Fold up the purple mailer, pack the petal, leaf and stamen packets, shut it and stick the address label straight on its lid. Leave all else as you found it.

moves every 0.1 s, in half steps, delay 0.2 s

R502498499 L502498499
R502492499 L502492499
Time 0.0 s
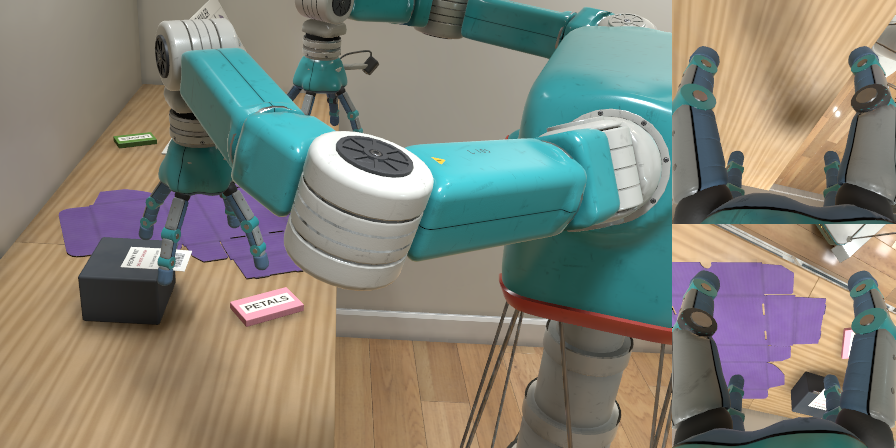C526 R499604548500600500463500407126t500427623i572500623m500572623r428500623e552562597 L471599438500600500538500592126t500573623i573500623m500427623r427500623e510558378

R502476499e498504497 L502476499e497494500
R503458500e498498494 L503458500e497486500
R503448500e499486493 L503450500e497476502
R502448499e498482491 L503448500e497472502
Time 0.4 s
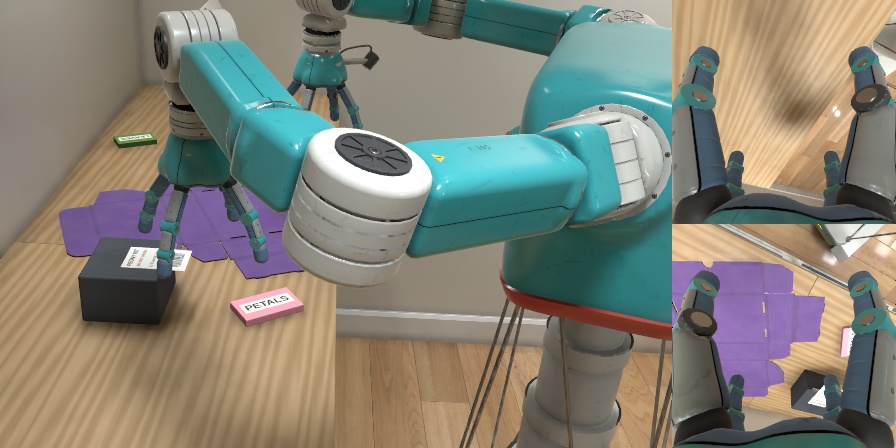C526 R499599548500600500463500407126t500427623i572500623m500572623r428500623e552561596 L471594438500600500538500592126t500573623i573500623m500427623r427500623e509556378

R502450499e498480491 L502452499e498472501
R502460499e499482493 L502460499e498474501
R500472500e501488494 L502472499e500476500
R502488499e501502494 Le500490500
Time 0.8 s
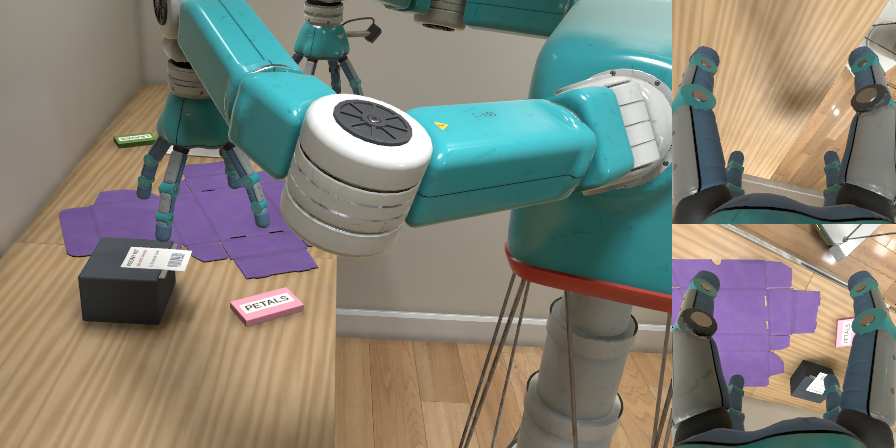C526 R500589549500600500463500407126t500427623i572500623m500572623r428500623e552557594 L471585438500600500538500592126t500573623i573500623m500427623r427500623e509550379

hold
hold
hold
hold
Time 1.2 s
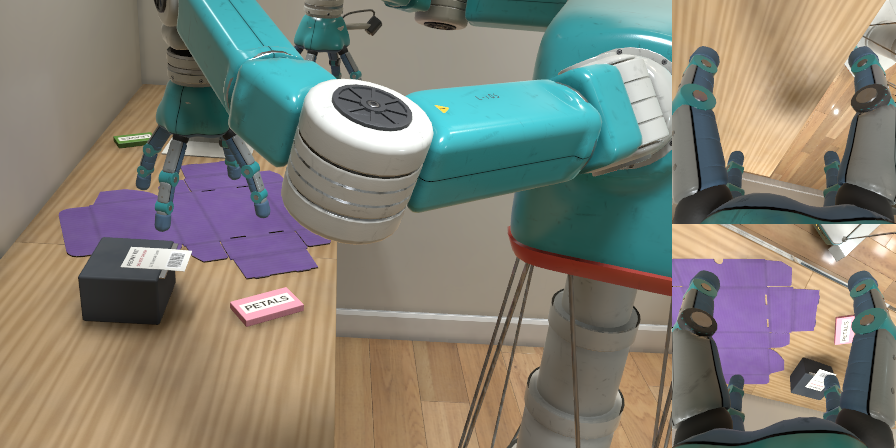C526 R499588548500600500463500407126t500427623i572500623m500572623r428500623e552557593 L471584438500600500538500592126t500573623i573500623m500427623r427500623e509549379

hold
R499498498500502503500
R493502501501506507500
R487506500500510510500
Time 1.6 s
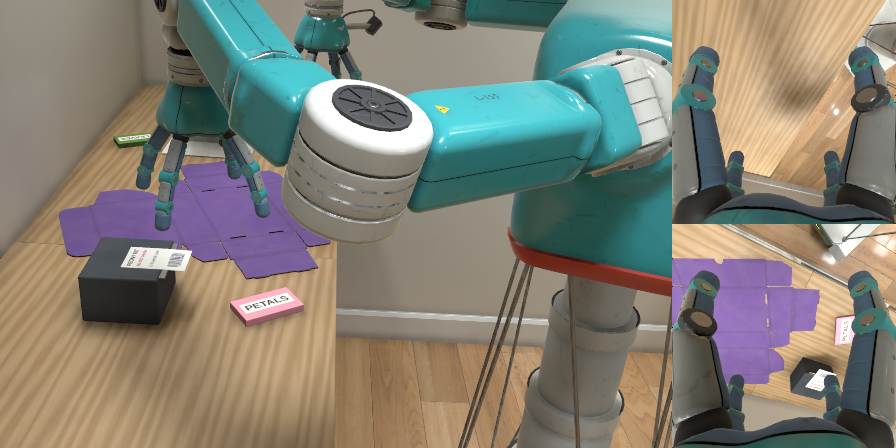C526 R499588548499600500462500407126t500427623i572500623m500572623r428500623e552557593 L471583438500600500538500592126t500573623i573500623m500427623r427500623e509549379

R480510500501514514500
R473514498502516519500
R466518499501520524500e506508508
R459520499499524531500e505504509
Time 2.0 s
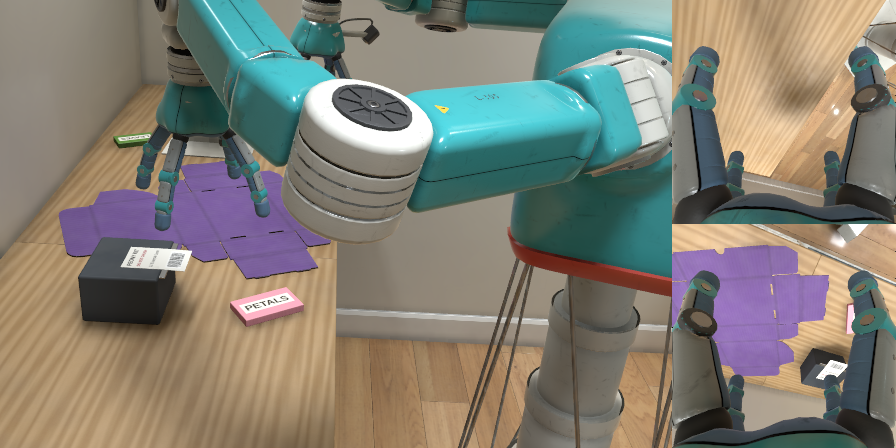C526 R494591549489599501453496412126t500427623i572500623m500572623r428500623e552559594 L471583438500600500538500592126t500573623i573500623m500427623r427500623e509549379

R454518500497526535500e505508509
R452514497492524539500e507518509
R448512492491522543500e509516511
R447510488487520545500e509514511
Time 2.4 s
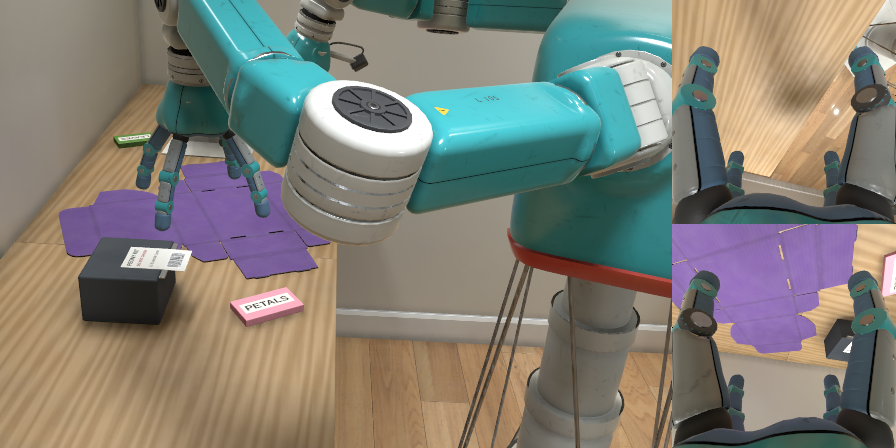C526 R483595549465593504441480422126t500427623i572500623m500572623r428500623e553561596 L471583438500600500538500592126t500573623i573500623m500427623r427500623e509549379

R451506483483518549500e510516513
R457500475478512550500e513522513
R466498463473504549500e514524514
R475492451467496549500e514520514
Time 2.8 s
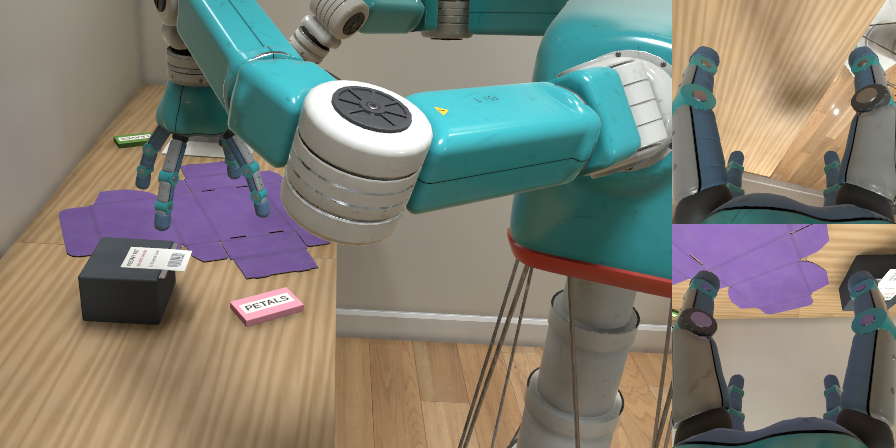C526 R471597545434575500443450434126t500427623i572500623m500572623r428500623e555565598 L471583438500600500538500592126t500573623i573500623m500427623r427500623e509549379

R484478444466486547500e515518516
R493452442467476549500e515508519
R503424442471466551500e514498522
R516406439477458551500e514494522
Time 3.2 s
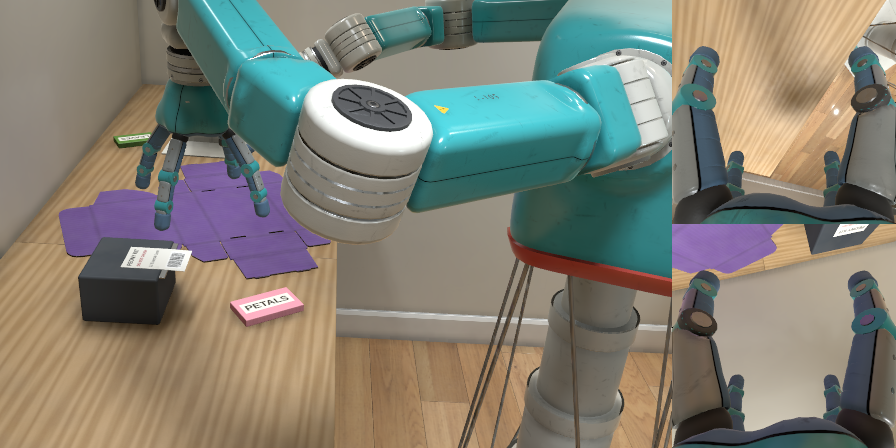C526 R466591533413544478473420447126t500427623i572500623m500572623r428500623e558568601 L471583438500600500538500592126t500573623i573500623m500427623r427500623e509549379

R533406438483450546500e516490523
R556422438490444539500e516488523
R576440438496438534500e516486523
R592464443505436526500e516484523
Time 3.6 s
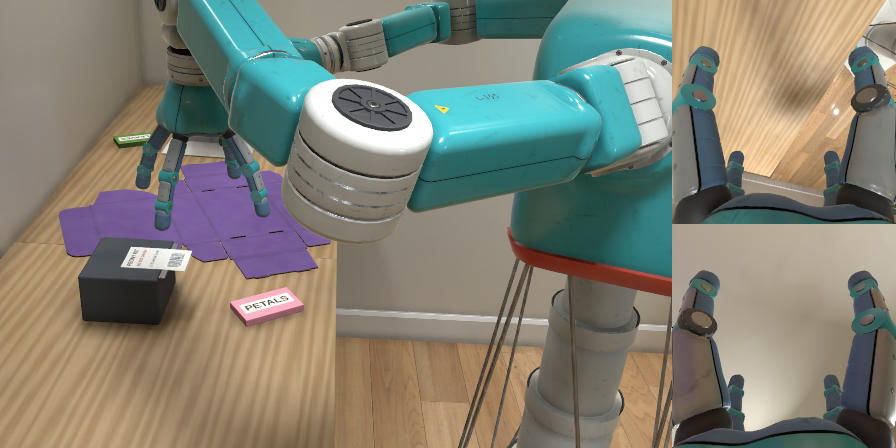C526 R473572519418509443520412457126t500427623i572500623m500572623r428500623e561565606 L471583438500600500538500592126t500573623i573500623m500427623r427500623e509549379

R603490450515436519500
R612514461523436513500e516486520
R614532474529438505500e516492518
R611546486536442494500e513492513
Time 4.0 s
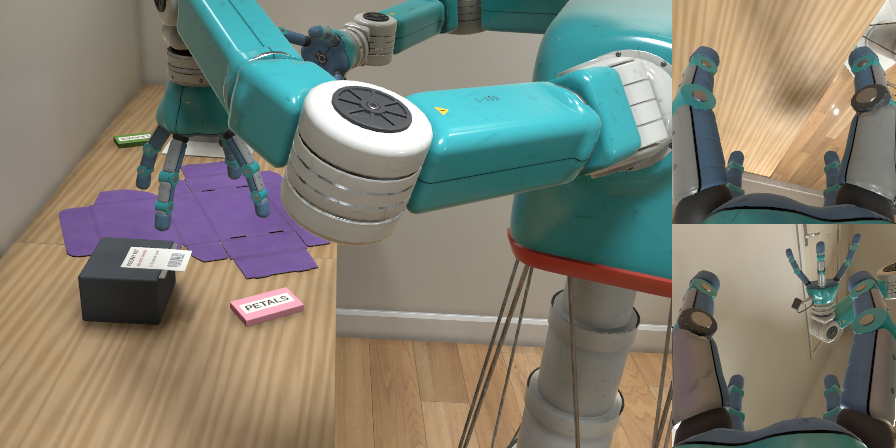C526 R495569507453506412552421467126t500427623i572500623m500572623r428500623e565561611 L471583438500600500538500592126t500573623i573500623m500427623r427500623e509549379

R606552496541448488500e506488508
R597554507545456483500e502486506
R586558522549464482500e501490502
R571558538553472484500e501488502
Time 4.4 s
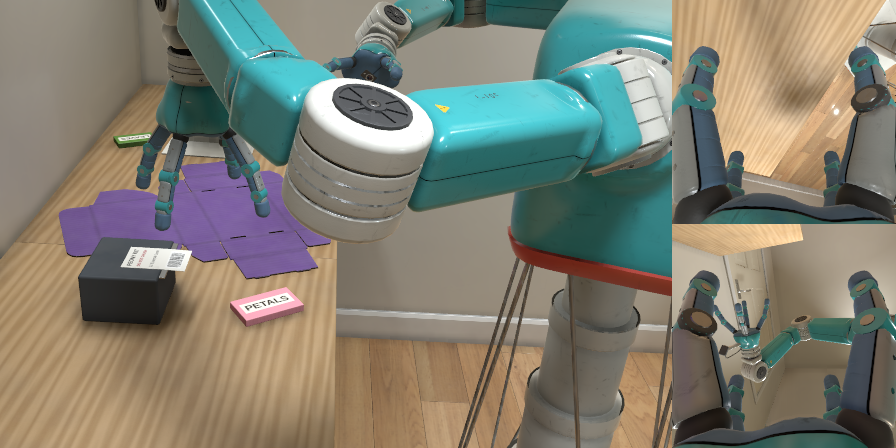C526 R519582506491536407558426466126t500427623i572500623m500572623r428500623e567559613 L471583438500600500538500592126t500573623i573500623m500427623r427500623e509549379

R558558551557480486500e500490500
R544558562560488489500e501492502
R529546569559496491500e500490500
R520540574556500494500e500490500
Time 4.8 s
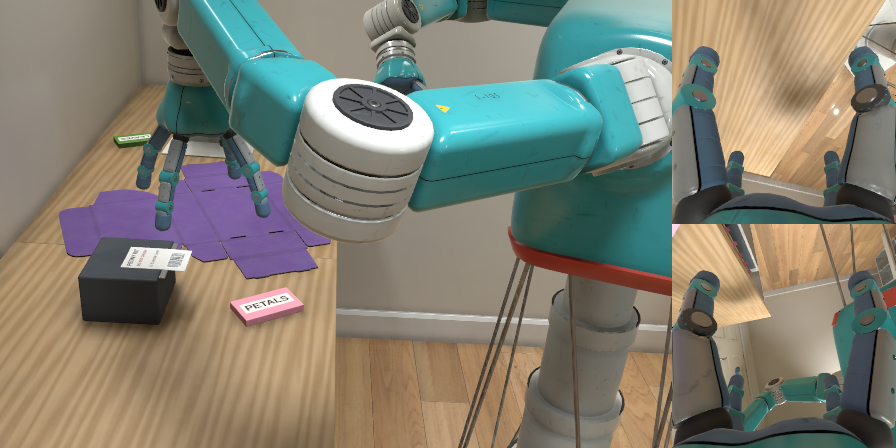C526 R532596517509570430557438446126t500427623i572500623m500572623r428500623e567557614 L471583438500600500538500592126t500573623i573500623m500427623r427500623e509548379

R511530573554506498500e498486501
R506522569551510500500e500488503
R501514566545512503500e500494500
R495506562539512505500e502490503
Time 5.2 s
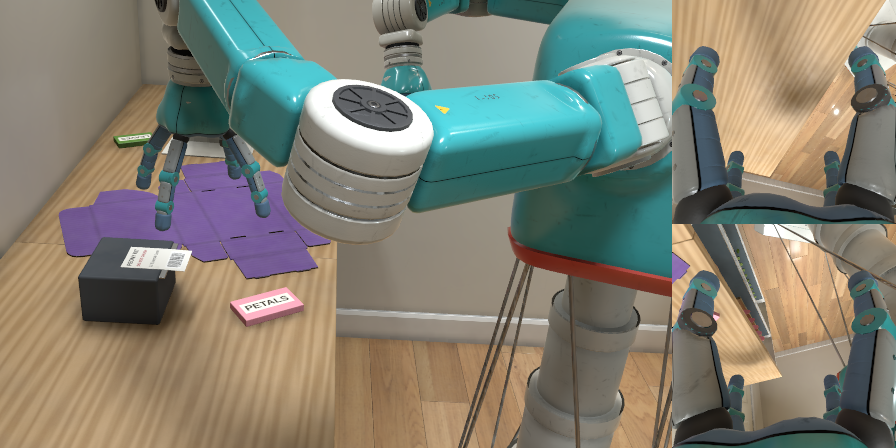C526 R535604533509592463552464423126t500427623i572500623m500572623r428500623e568555615 L471584438500600500538500592126t500573623i573500623m500427623r427500623e508549379

R496504557535512506500e502494503
R494498548531512507500e501496502
R494496538525510506500e499498498
R498496530519508505500e500496500
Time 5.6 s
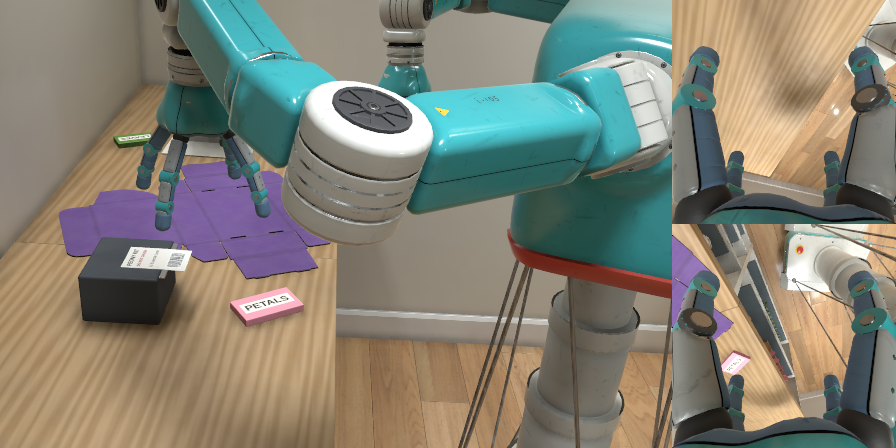C526 R533605547503599488545488411126t500427623i572500623m500572623r428500623e568553615 L471583438500600500538500592126t500573623i573500623m500427623r427500623e509549379

R499496521514506504500e500498500
R498496514510504503500e498500497
hold
hold
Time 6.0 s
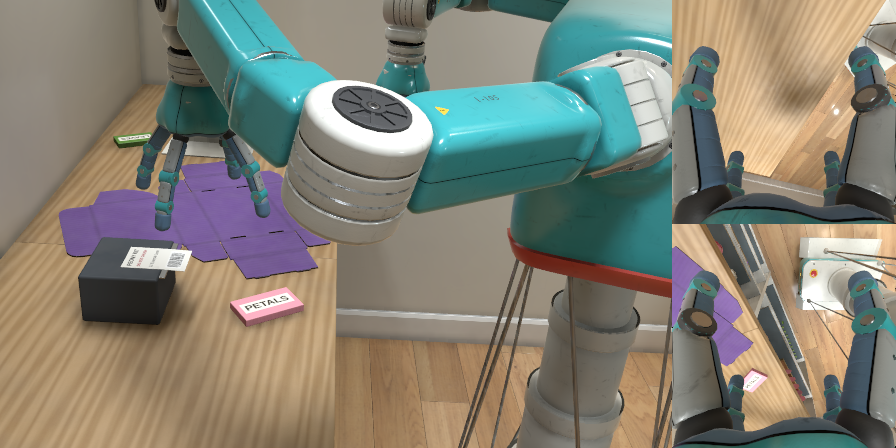C526 R532605552500600500540500408126t500427623i572500623m500572623r428500623e568553615 L471583438500600500538500592126t500573623i573500623m500427623r427500623e509549379

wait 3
R502496499
R504494499
hold
hold
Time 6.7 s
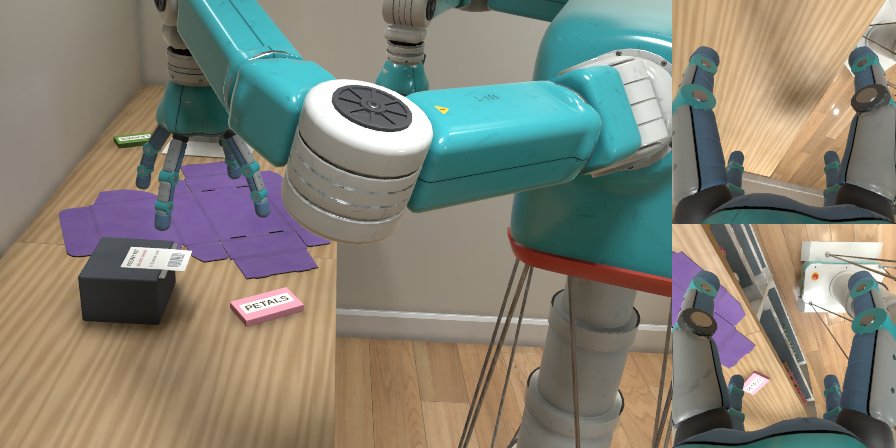C526 R532605552500600500540500408126t500427623i572500623m500572623r428500623e568553615 L471583438500600500538500592126t500573623i573500623m500427623r427500623e509549379

hold
B497500496
B490500486
B482500471
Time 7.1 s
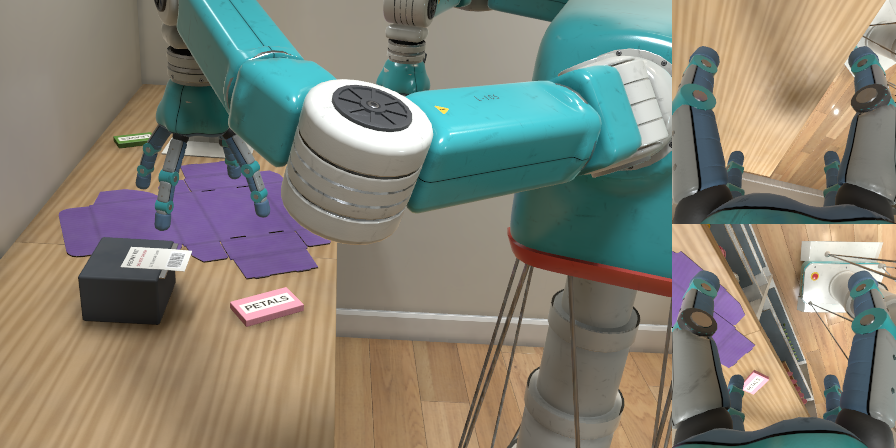C526 R533605552500600500540500408126t500427623i572500623m500572623r428500623e569553615 L471583439500600500538500592126t500573623i573500623m500427623r427500623e509549379

R509494498501502502500 L507494499 B473500457
B464500444
L503496500 B459499433
L501498502 B455498423
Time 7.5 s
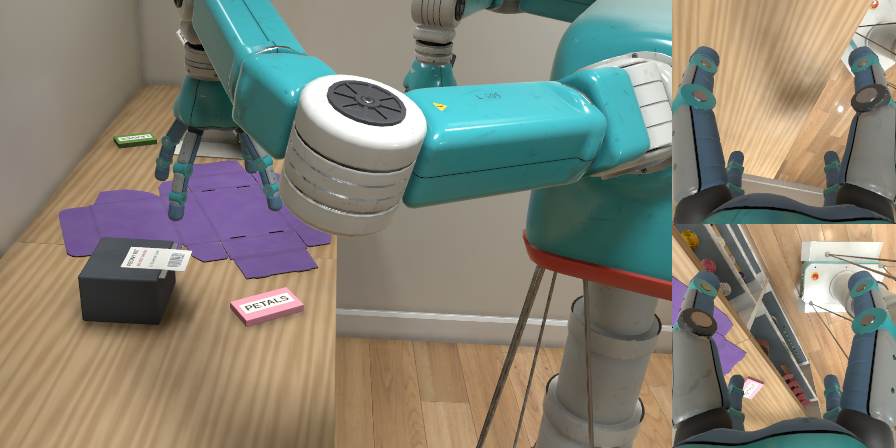C526 R550605553500600500530500405126t500427623i572500623m500572623r428500623e591552612 L477583446500600500547500588126t500573623i573500623m500427623r427500623e508549383

B452498412
R501498502 B451497405
B453496404
L500498500 B457495408
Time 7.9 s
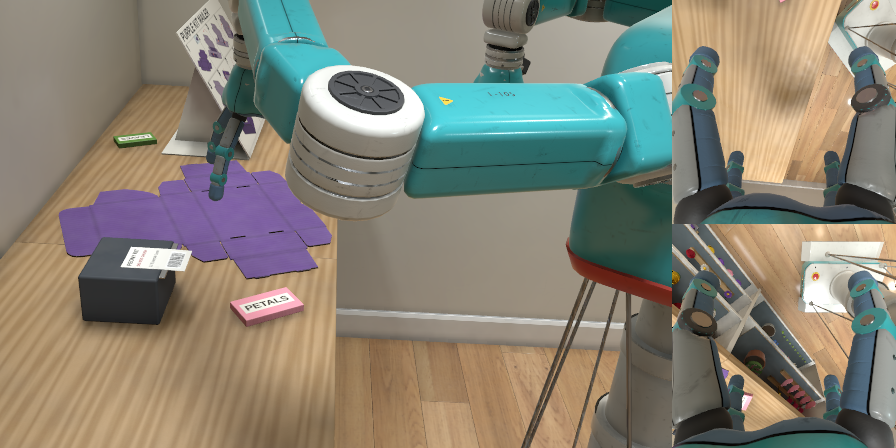C526 R579605551500600500513500401126t500427623i572500623m500572623r428500623e630552602 L489583459500600500562500579126t500573623i573500623m500427623r427500623e508549392

B463494414
B469493421
B477491435
B486490449
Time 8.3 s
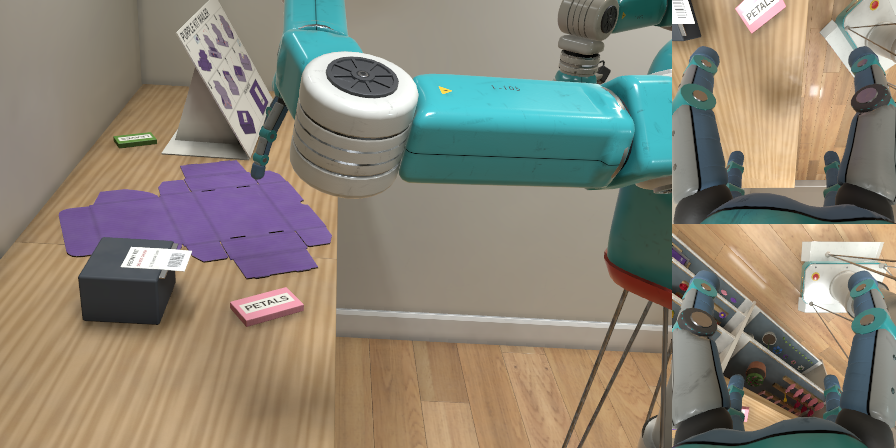C526 R604604547500600500496500400126t500427623i572500623m500572623r428500623e663552589 L500583471500600500574500567126t500573623i573500623m500427623r427500623e508549402

L497500500
R497500502 L498498501
L499498498
R498496494
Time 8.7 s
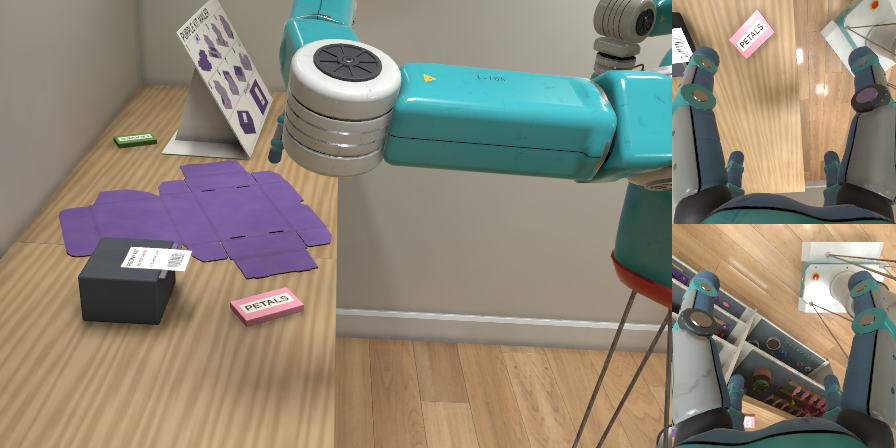C526 R614605548500600500487500401126t500427623i572500623m500572623r428500623e676552584 L503583481500600500580500560126t500573623i573500623m500427623r427500623e505549411

L504494492
L502496499
hold
hold
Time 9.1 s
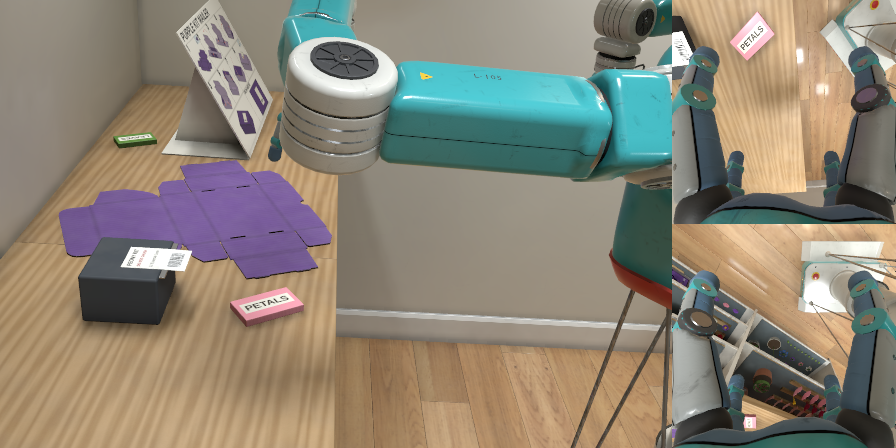C526 R614605548500600500487500401126t500427623i572500623m500572623r428500623e676552583 L503583481500600500580500560126t500573623i573500623m500427623r427500623e505549411

hold
hold
B501500499
B507500495
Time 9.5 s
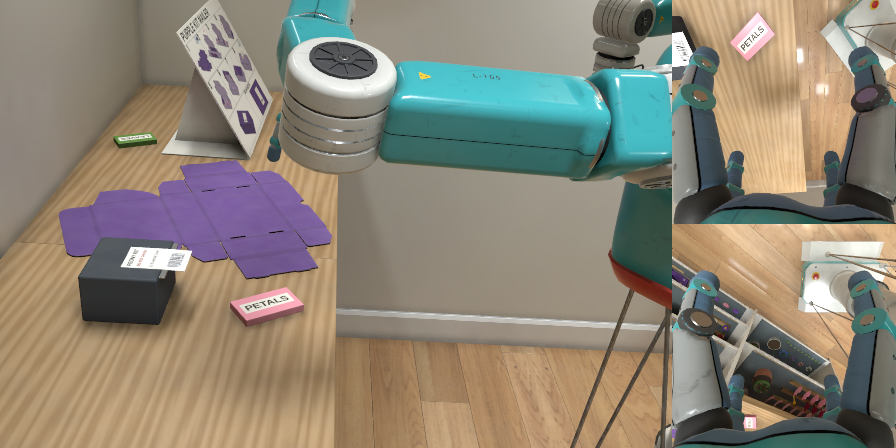C526 R613605548500600500487500401126t500427623i572500623m500572623r428500623e676552583 L503583481500600500580500560126t500573623i573500623m500427623r427500623e505549411

B515500487
B524499483
B533499482
B542499479
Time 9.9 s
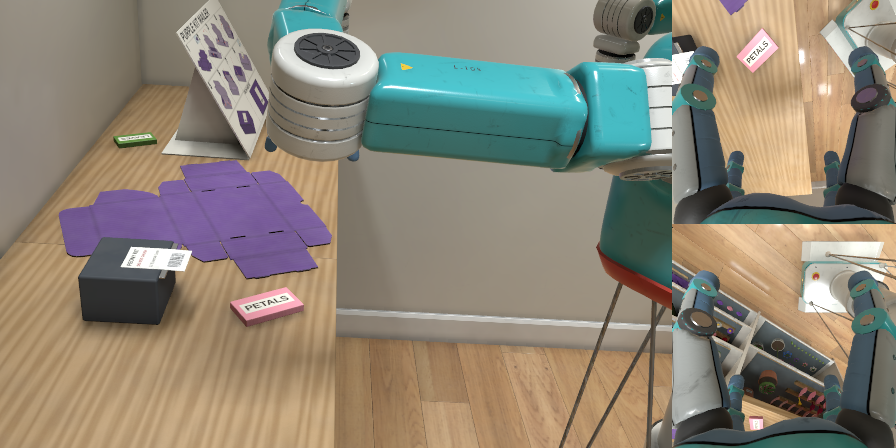C526 R615605554500600500482500402126t500427623i572500623m500572623r428500623e679552587 L501583494500600500583500556126t500573623i573500623m500427623r427500623e498549424

B549498474
B555498467
L501498504 B560497464
R501498502 B564496463
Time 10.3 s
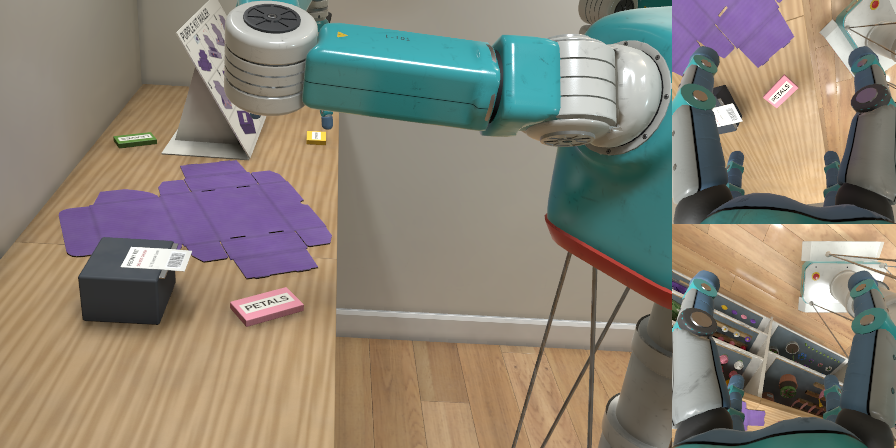C526 R614605574500600500470500404126t500427623i572500623m500572623r428500623e682552599 L493583527500600500589500546126t500573623i573500623m500427623r427500623e483549458

B567495462
B567494463
B566494465
B565493470
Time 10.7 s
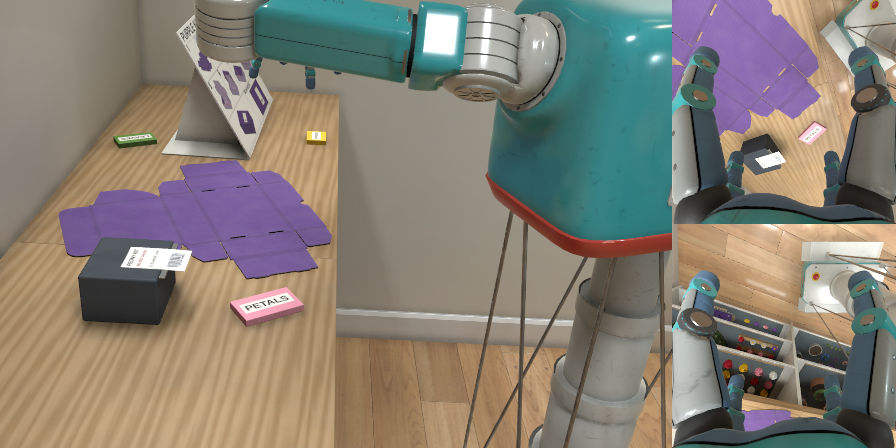C526 R617605602500600500454500411126t500427623i572500623m500572623r428500623e688552615 L491583577500600500595500530126t500573623i573500623m500427623r427500623e469549510

B562492472
B558491475
B551491480
B545490487
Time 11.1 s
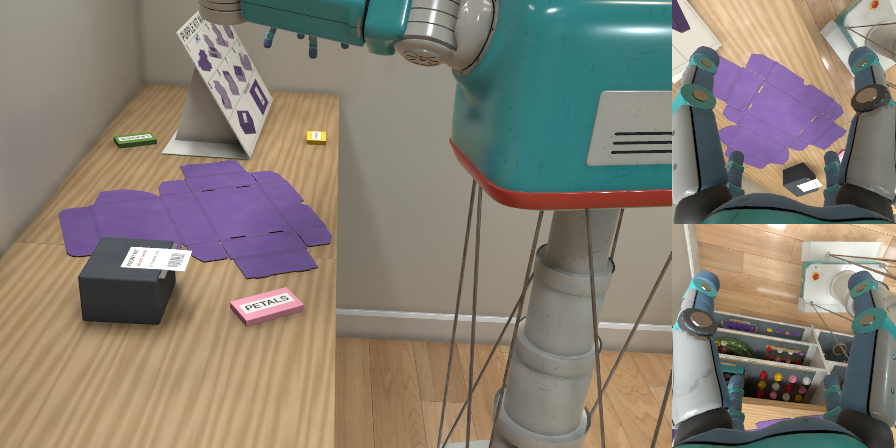C526 R623605628500600500441500419126t500427623i572500623m500572623r428500623e696552629 L494583622500600500599500515126t500573623i573500623m500427623r427500623e463549559

R498496494 L499496493 B537489493
B529488499
B519487506
B510486513
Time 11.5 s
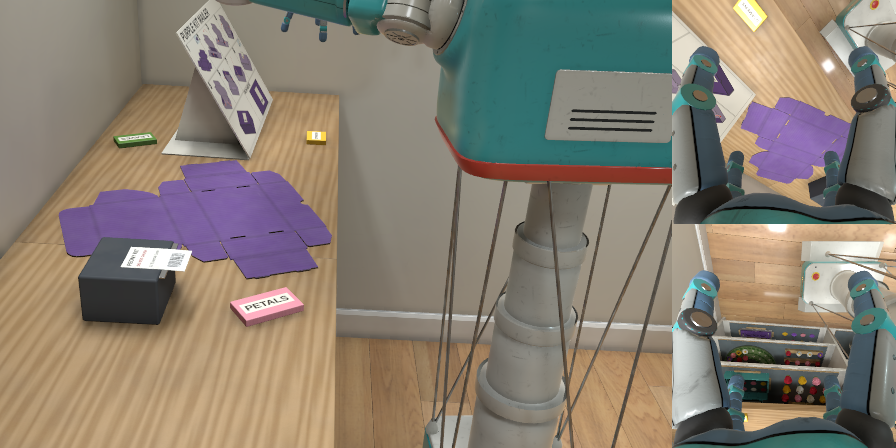C526 R629605644500600500434500425126t500427623i572500623m500572623r428500623e701552638 L500583650500600500600500505126t500573623i573500623m500427623r427500623e462549590

hold
hold
hold
R503498500
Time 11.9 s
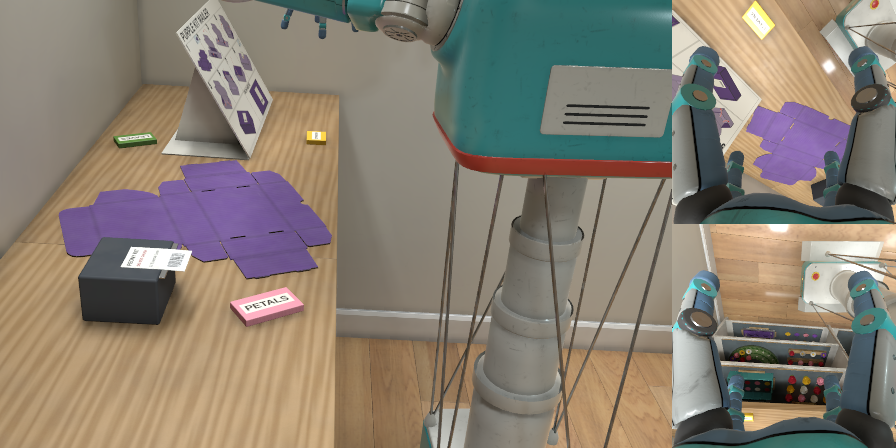C526 R626605646500600500436500423126t500427623i572500623m500572623r428500623e699552643 L497583650500600500600500508126t500573623i573500623m500427623r427500623e461549589

hold
hold
hold
hold
